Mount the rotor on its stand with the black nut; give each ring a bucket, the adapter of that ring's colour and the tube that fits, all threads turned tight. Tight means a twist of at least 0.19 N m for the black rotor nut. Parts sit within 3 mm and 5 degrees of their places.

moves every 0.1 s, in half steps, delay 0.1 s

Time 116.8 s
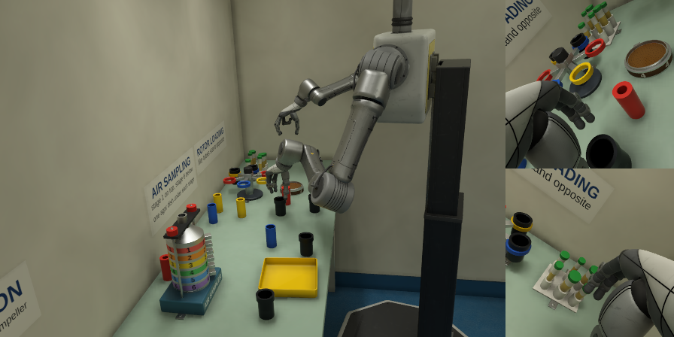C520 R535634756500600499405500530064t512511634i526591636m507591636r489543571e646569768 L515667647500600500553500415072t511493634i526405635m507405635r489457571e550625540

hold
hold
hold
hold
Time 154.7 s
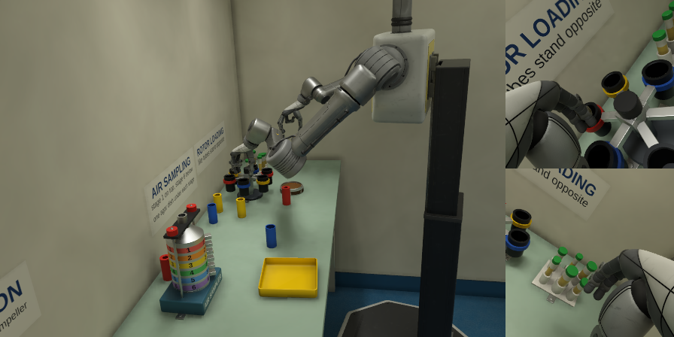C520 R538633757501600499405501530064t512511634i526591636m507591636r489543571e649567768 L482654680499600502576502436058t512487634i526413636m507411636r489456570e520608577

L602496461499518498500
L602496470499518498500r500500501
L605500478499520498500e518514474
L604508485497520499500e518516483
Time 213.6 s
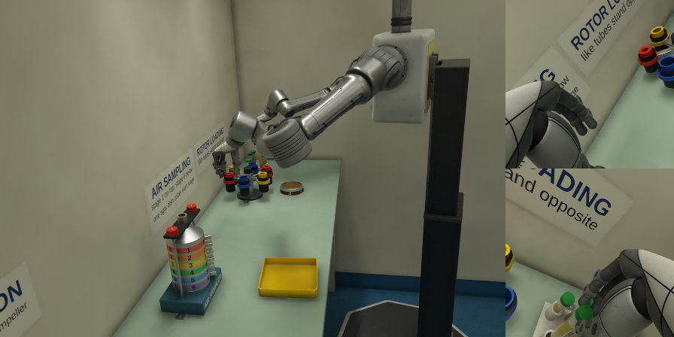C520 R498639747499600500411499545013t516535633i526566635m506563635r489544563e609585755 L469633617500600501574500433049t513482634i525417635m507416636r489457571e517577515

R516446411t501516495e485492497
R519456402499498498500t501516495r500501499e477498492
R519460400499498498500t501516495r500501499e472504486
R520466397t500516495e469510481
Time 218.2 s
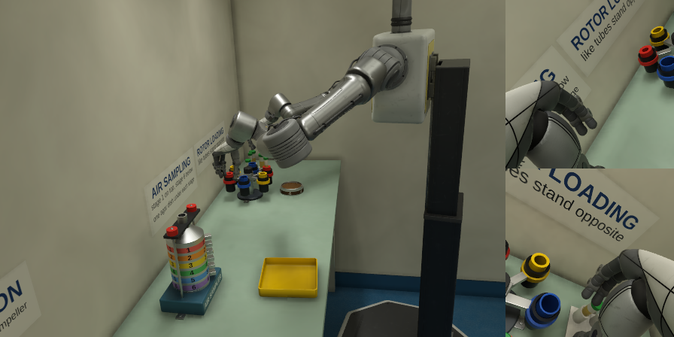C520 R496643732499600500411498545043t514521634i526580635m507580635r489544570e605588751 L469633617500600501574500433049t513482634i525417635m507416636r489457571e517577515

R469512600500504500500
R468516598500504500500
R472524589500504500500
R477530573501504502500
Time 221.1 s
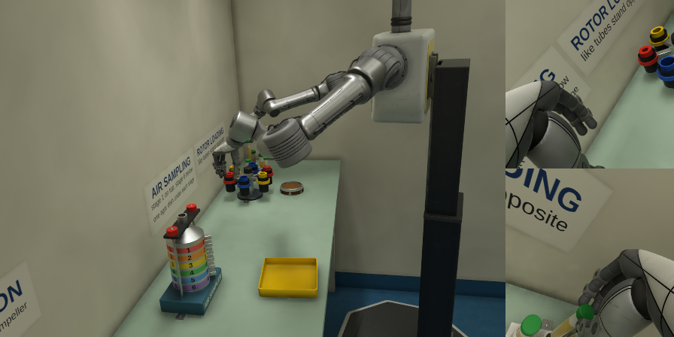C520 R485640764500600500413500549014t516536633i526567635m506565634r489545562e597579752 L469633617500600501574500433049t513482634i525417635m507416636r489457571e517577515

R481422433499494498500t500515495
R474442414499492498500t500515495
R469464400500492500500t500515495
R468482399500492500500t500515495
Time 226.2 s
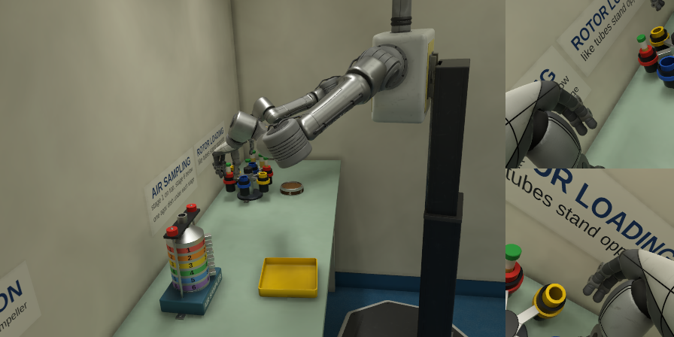C520 R480645725499600500405499532055t513515634i526586635m507586635r489543571e588585743 L469633617500600501574500433049t513482634i525417635m507416636r489457571e518577515

R556516595e555490540
R554516596e553490537
R556516595e548490533
R552516588e542490527
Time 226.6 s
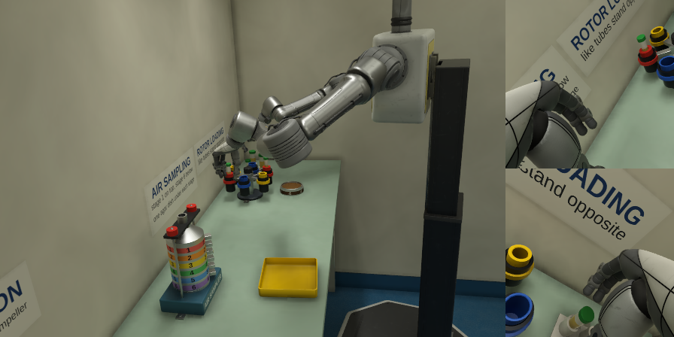C520 R491649745499600499405500532055t513515634i526586635m507587635r489544571e601583752 L469633617500600501574500433049t513482634i525417635m507416636r489457571e517577515

R546520577500502500500e534492520
R535522558
R525522536
R513514518
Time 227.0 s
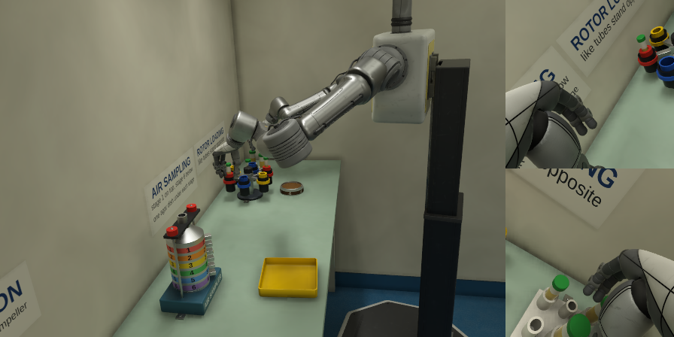C520 R499653760500600499406500533055t513515634i526586635m507587635r489544571e610581757 L469633617500600501574500433049t513482634i525417635m507416636r489457571e517577515

R506506506502500499500
hold
hold
hold
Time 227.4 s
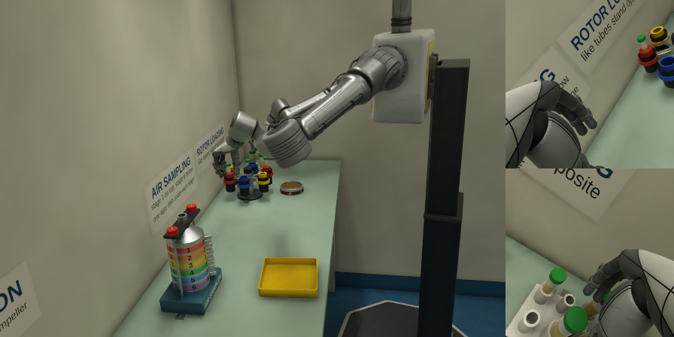C520 R500655761500600500406500533055t513515634i526586635m507587635r489544571e611582757 L469633617500600501574500433049t513482634i525417635m507416636r489457571e517577515

R502512499t501504500i500497500m500497500
R502526499t501507500i500493500m500493500
R502528499t502510500i500490500m500490500
R502520499t502511500i500489500m500489500
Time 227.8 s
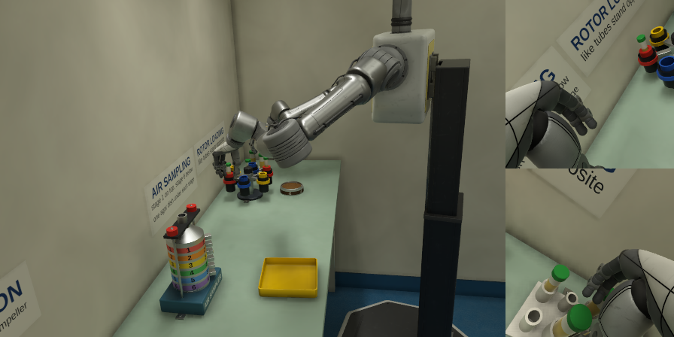C520 R500658761500600500406500533046t514520634i526582635m507582635r489544571e610583757 L469633617500600500574500433049t513482634i525417635m507416636r489457571e517577515

R501510497t502510500i500489500m500489500
Rt500501500i500499500m500499500
Rt500506498i499497499m500498499r500500498
Rt501514496i499495498m500496498r500500497
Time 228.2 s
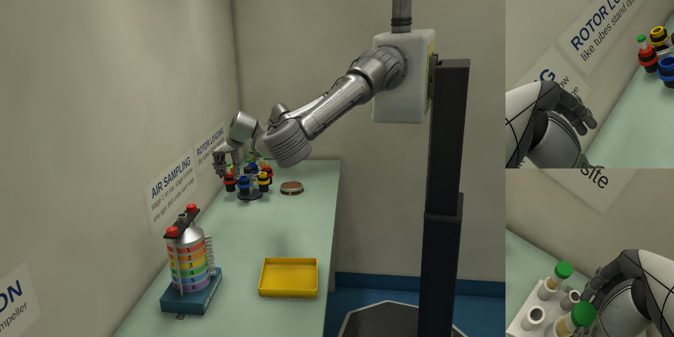C520 R500661761500600500406500533031t515527634i526574636m507573635r489544571e610585755 L469633617500600501574500433049t513482634i525417635m507416636r489457571e517577515

Rt501517495i499492498m500493497r500500497
R503496501t501514496i499491498r500500497
R504480500t501515497i499489498m500492498r500500497
R503458498t500509498i499492498m500495499r500500497
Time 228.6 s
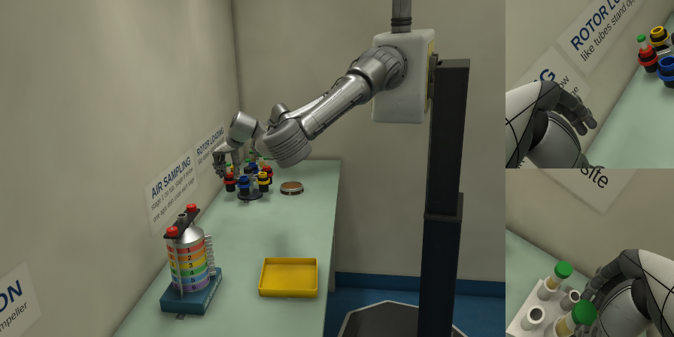C520 R500661761500600500406500533027t515530633i526574635m507572634r489544567e610585755 L469633617500600500574500433049t513482634i525417635m507416636r489457571e517577515

R502430499t500510498r500501497
R501414493t500511498i499494499m500496499r500501497
R492412465t500513497i499493499r500501497e488456516
R482418435500498500500t501515496i499492498m500494498r500501497
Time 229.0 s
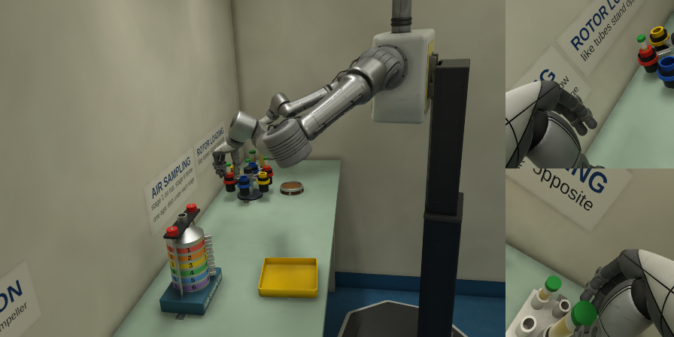C520 R500646760500600500406500533027t515529634i526573635m507572635r489545563e612579759 L469633617500600500574500433049t513482634i525417635m507416636r489457571e517577515

R474430414499496498500t501516495i499490497m500493497
R472438406t501516495r500501498
R471444399t501518495i498489497m499491497r500501499
R472448401500498500500t501518496m499492498
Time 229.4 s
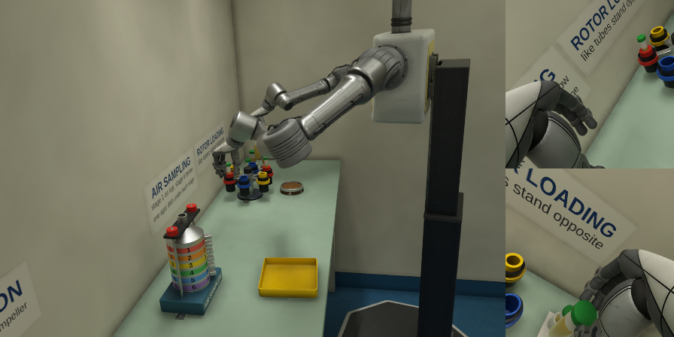C520 R494632743500600500405500532027t515529634i526572635m507571634r489546561e606574759 L469633617500600500574500433049t513482634i525417635m507416636r489457571e517577515

R475462406500496500500t501518496e447496475
R477480419t501518495e450500473
R486502446t501518495
R493518472t501518495
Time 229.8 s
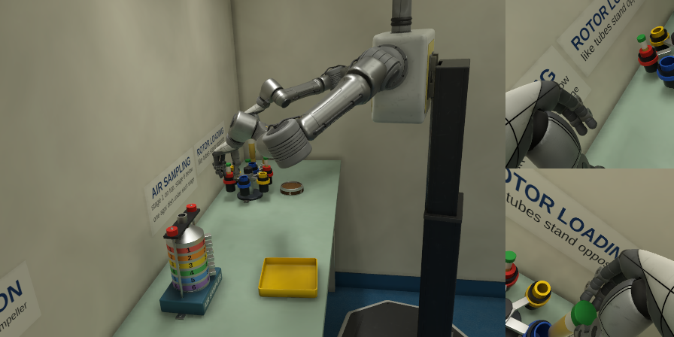C520 R489626725500600500405500530026t515529634i525572635m506571635r489546560e596574754 L469633617500600501574500433049t513482634i525417635m507416636r489457571e517577515

R501516490t501515496i499491498m500494498
Rt500512497i500492498m500495498
Rt500512497
Rt500513497
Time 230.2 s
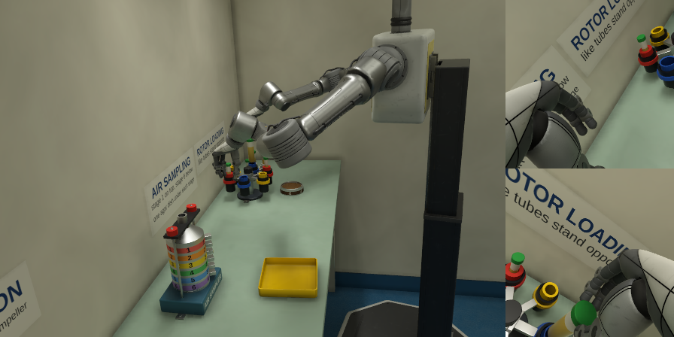C520 R488629722500600500405500530027t515529634i526573635m506571635r489546560e594576752 L469633617500600501574500433049t513482634i525417635m507416636r489457571e517577515

R503498501t500513497
R502500503t500513497
R501502506t500513497
R502502503t500513497
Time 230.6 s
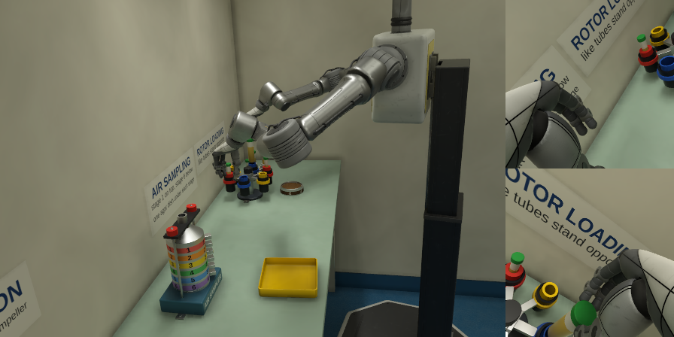C520 R488629723500600500405500530027t515529634i526572635m506571635r489546560e594576752 L469633617500600501574500433049t513482634i525417635m507416636r489457571e517577515

R503504501t500513497
R503508501t500513497
R503514501t500513497
R504524500t500513497
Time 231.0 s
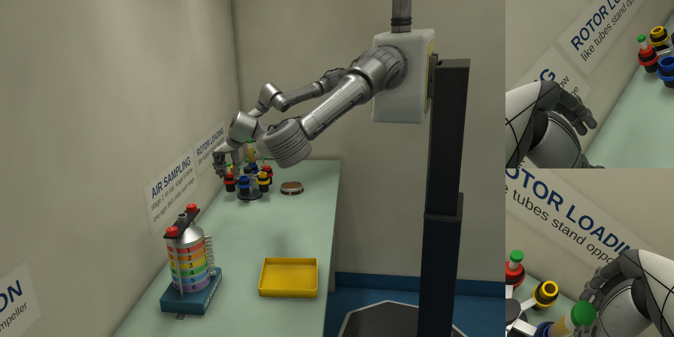C520 R488631723500600500405500530027t515529634i526572635m506571635r489546560e594577752 L469633617500600501574500433049t513482634i525417635m507416636r489457571e517577515

R504534500t500513497
R504540500t500513497
R504544500t500513497
R506546499t500513497
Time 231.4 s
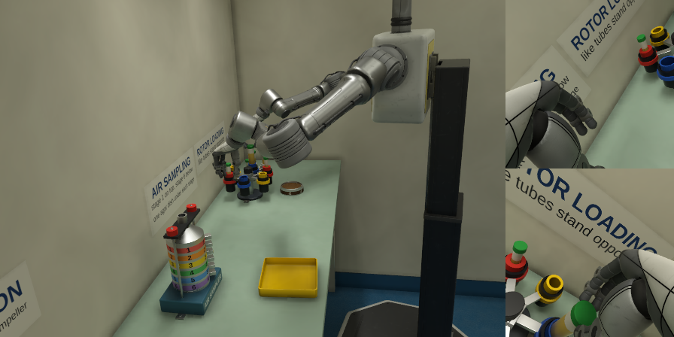C520 R488638723500600500405500530027t515529634i526572635m506571635r489546560e595581750 L469633617500600501574500433049t513482634i525417635m507416636r489457571e517577515

R506546499t500513497
R504538500t500513497
R504530500501500502500t500513497e498512492
R502516499t500513497
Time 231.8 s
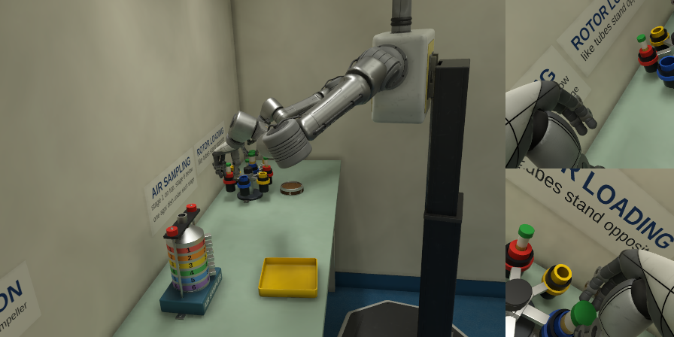C520 R489648723500600500405500530027t515529634i526572635m506571635r489546560e596586748 L469633617500600501574500433049t513482634i525417635m507416636r489457571e517577515

Rt500513496i498492498
Rt500514496
Rt500516496i498491498m500494498
Rt500513497i499493498m500495498
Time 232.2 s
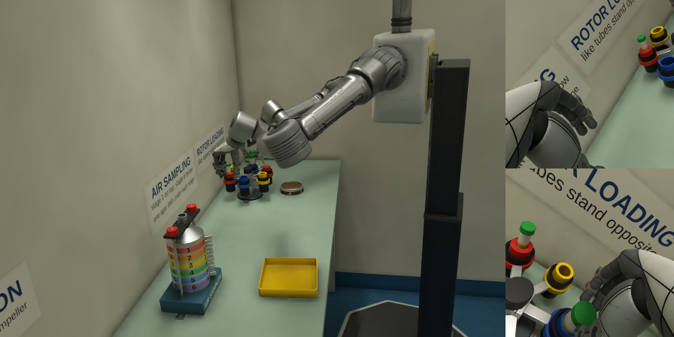C520 R488649723500600500405500530027t515529634i526572635m506571635r489546560e596586748 L469633617500600501574500433049t513482634i525417635m507416636r489457571e517577515

Rt500504499i500498499m500498499
R504498500t500499500i501500500m500501500
R504496500i500501500
R503490501t500499500i500501500m500501500
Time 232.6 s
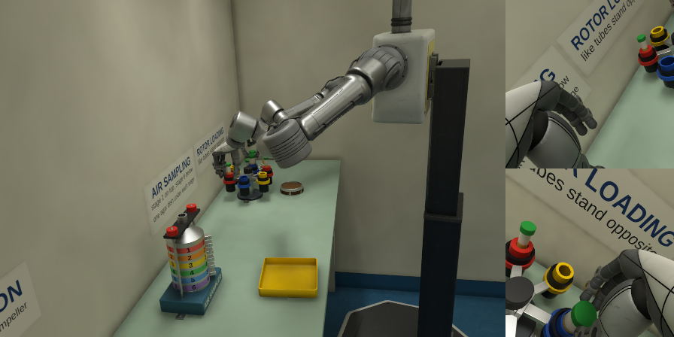C520 R489649723500600500405500530029t515527634i526573635m506572635r489546560e596586748 L469633617500600501574500433049t513482634i525417635m507416636r489457571e517577515

R502478503i500501500m500501500
R501466511t500497500i500503500m500503500
R502472540t499494500i500506500m500508500r500499503
R503486574498502501500t499491500i499510500m500511500r500498506
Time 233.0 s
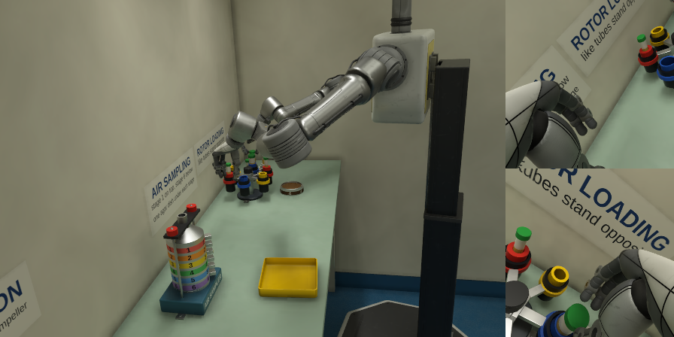C520 R488644724500600500405500530033t514525634i526576635m506574635r489546560e596585749 L469633617500600501574500433049t513482634i525417635m507416636r489457571e517577515

R502500598498504501500t499491500i499510500m500511500r500497507
R504510608500504500500r500498507
R504516608500504500500e504482511
R502518609500504500500r500500503e499482507
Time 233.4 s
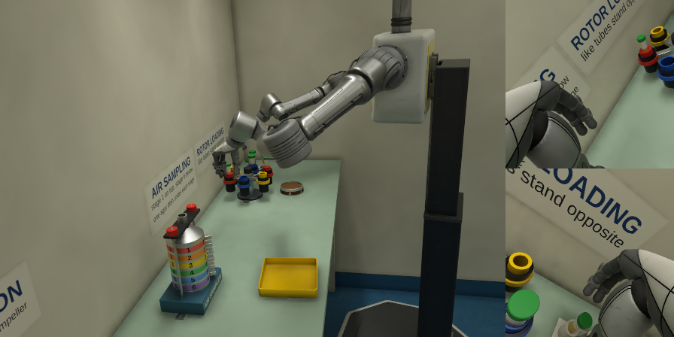C520 R488645744500600500405500532054t513516634i525586635m506586635r489543569e599581753 L469633617500600501574500433049t513482634i525417635m507416636r489457571e517577515

R504518608501506502500e495488503
R502520605
R503522595501504502500r500500501
R503524579
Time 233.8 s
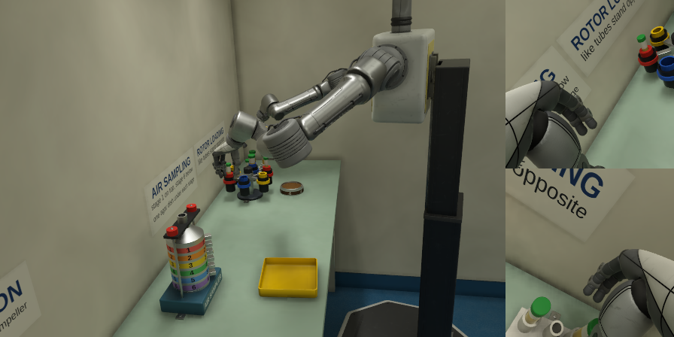C520 R488650766500600499406500535055t513515634i525587635m506586635r489543571e599578754 L469633617500600501574500433049t513482634i525417635m507416636r489457571e517577515

R504524555
R502518531503502501500
R502510512
hold
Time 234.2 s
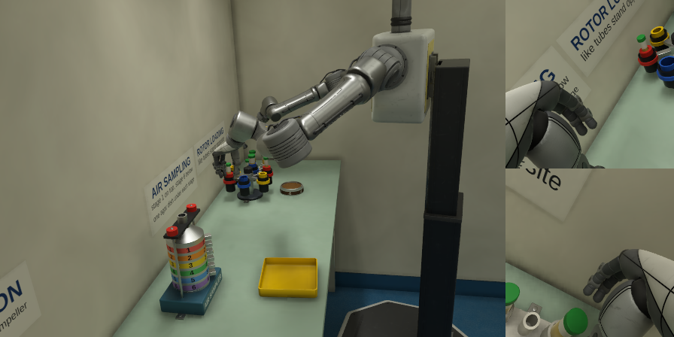C520 R488655777500600500407500536055t513515634i525587635m506586635r489543571e597578753 L469633617500600500574500433049t513482634i525417635m507416636r489457571e517577515

R503498498500500500500
hold
hold
R501514497t500502500i500498500m500499500
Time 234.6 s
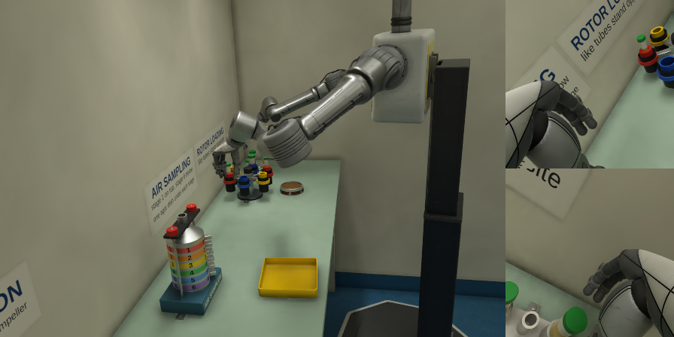C520 R488655777500600500407500536055t513515634i525587635m506586635r489543571e596579752 L469633617500600501574500433049t513482634i525417635m507416636r489457571e517577515

R501528497t501505500i500495500m500495500
R503530496t501508500i500492500m500492500
R503518498t502510500i500490500m500490500
R503510498t502510500i500489500m500489500
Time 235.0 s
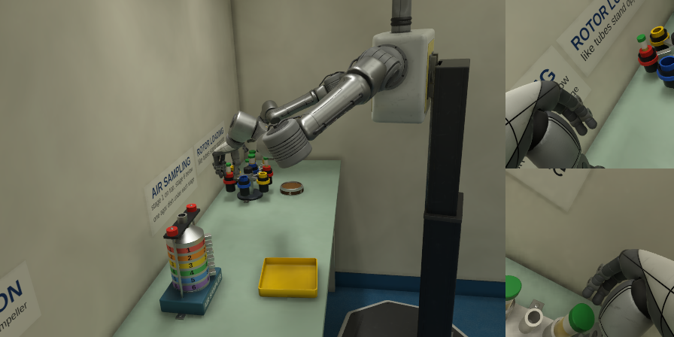C520 R488660777500600500407500536043t514521634i525580635m506580635r489543571e595581750 L469633617500600500574500433049t513482634i525417635m507416636r489457571e517577515

R504502500t502510500i500490500m500490500
Rt500502500i500499500m500499500
Rt500509498i499497499m500498499r500501497
R503498498t501516495i499494498m500495497r500500497
